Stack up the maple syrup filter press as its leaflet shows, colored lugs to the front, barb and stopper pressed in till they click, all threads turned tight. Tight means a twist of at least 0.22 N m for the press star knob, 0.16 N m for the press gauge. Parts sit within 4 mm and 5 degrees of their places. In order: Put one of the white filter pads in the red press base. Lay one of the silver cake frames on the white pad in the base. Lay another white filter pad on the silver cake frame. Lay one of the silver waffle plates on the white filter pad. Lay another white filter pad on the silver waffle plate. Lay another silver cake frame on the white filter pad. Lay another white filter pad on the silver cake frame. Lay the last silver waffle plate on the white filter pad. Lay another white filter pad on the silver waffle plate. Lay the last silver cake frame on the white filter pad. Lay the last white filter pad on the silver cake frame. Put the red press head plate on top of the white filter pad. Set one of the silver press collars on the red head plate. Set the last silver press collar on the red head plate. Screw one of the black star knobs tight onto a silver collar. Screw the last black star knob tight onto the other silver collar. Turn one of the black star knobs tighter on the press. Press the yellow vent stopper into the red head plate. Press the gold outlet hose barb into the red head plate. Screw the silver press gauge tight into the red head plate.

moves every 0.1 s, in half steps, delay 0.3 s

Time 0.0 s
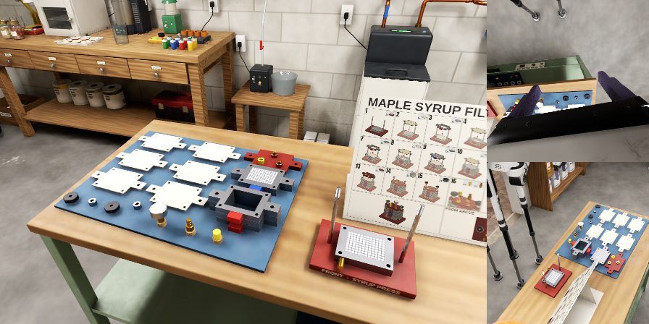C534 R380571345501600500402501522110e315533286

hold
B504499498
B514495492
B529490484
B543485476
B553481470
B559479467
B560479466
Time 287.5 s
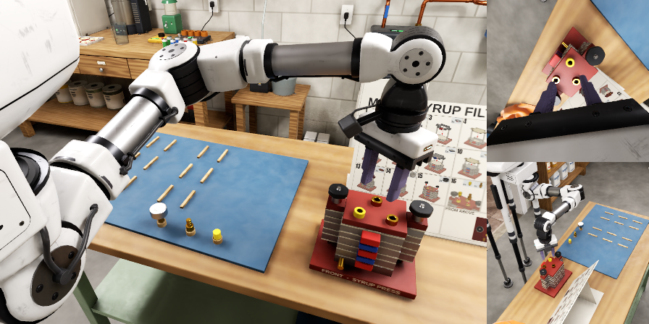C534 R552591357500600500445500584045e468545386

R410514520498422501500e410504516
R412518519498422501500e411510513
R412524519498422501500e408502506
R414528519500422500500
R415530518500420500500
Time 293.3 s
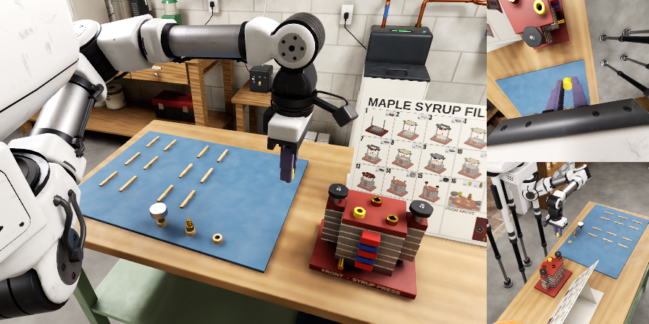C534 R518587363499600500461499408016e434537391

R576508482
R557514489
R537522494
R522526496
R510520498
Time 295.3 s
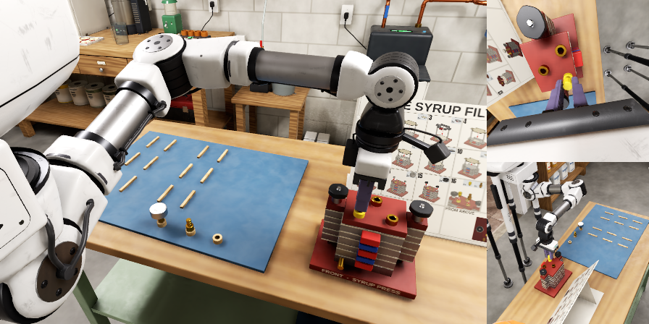C534 R548599356500600500462500408016e464542387

R498500501
hold
hold
hold
R500506500
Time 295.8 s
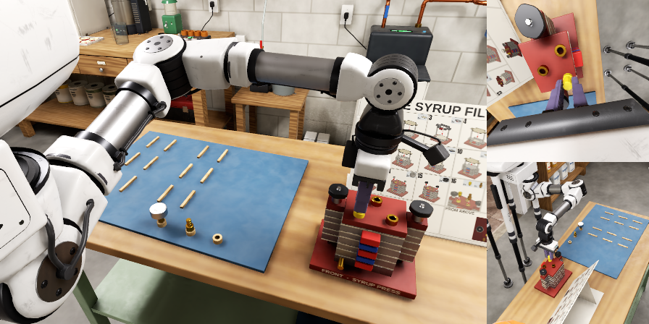C534 R548600356500600500462500408016e464542387

R500510500
R500512500
R500512500
R500512500
R500518500
R500522500
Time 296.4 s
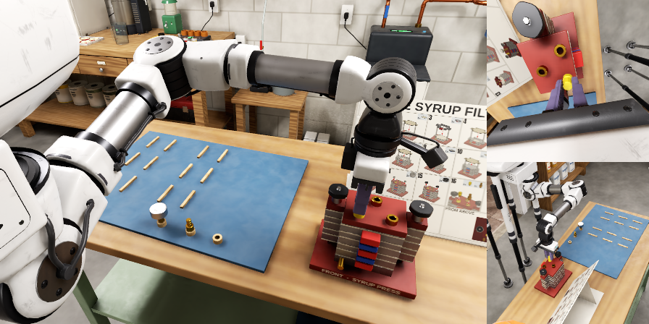C534 R548601356500600500462500408016e464543388

R500526500
hold
hold
R500518500
R500510500
R500504500
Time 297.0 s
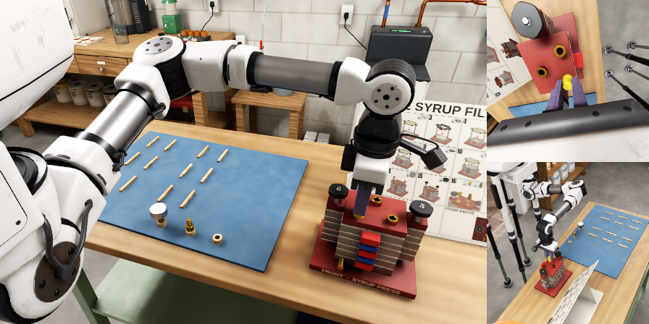C534 R548601356501600500462501408016e464543388

R500498500
R500496500
hold
hold
R500496500500500500514
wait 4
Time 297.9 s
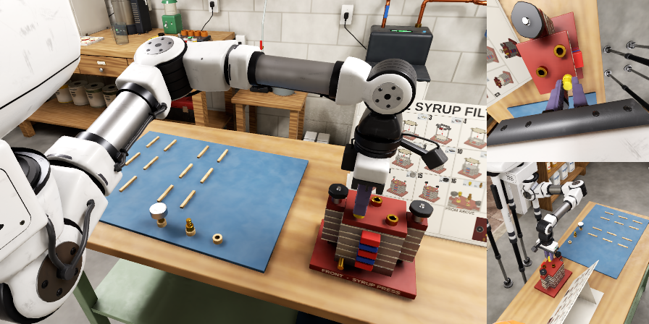C534 R548601356500600500462500408016e464543388

hold
R498490501
R496468502
R478452506
R445452515
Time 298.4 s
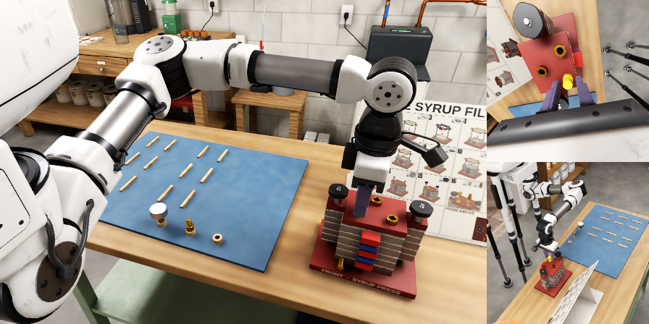C534 R548601356500600500462500408030e464543388

R414466523
R395486530
R388502530
R387510531
R387516531
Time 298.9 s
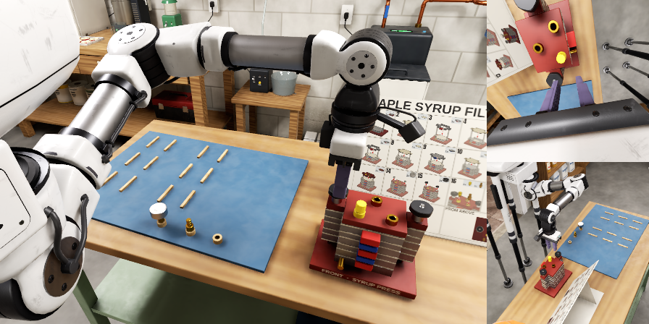C534 R536591359500600500462500408030e454538389

R387522531
R388528530
R388532530
R390536530
R392540529e388544469
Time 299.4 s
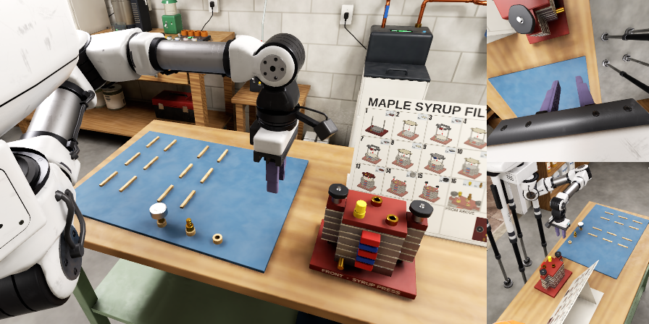C534 R505595368501600500462501408030e418541391

R394544528499500503500
R394546528
R400548527
R410552525
R433552518
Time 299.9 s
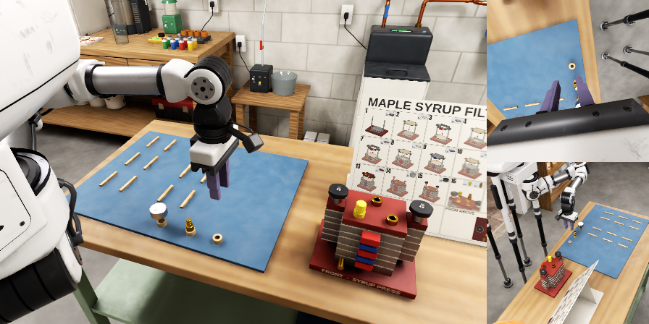C534 R481604374500600500461500408030e394550385

R460546510
R483532506
R495516503
hold
hold
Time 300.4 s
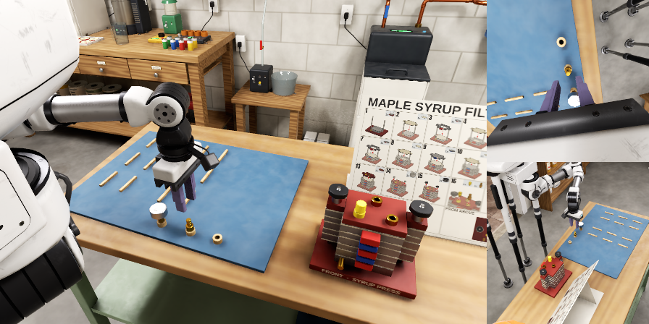C534 R464616378500600500461500408030e374559373

R500518500
R500534500
R502544499
R502540499
R500536500
R500534500
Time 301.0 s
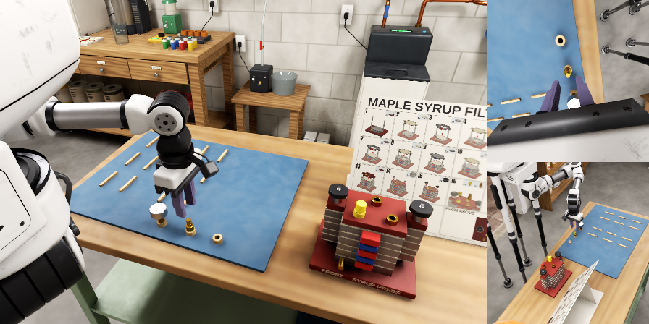C534 R463621379500600500461500408030e373561372

R498530501
R500526500
R500516500
hold
hold
